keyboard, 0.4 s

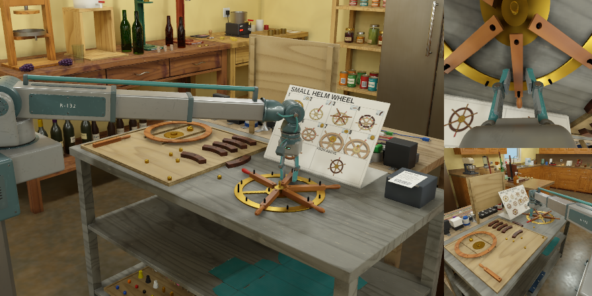R 228 681 1632, 0 100 0, -90 0 43, 30. Camera 703, 0 33 94, 100 0 0

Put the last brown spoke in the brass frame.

> a1 r19 w1
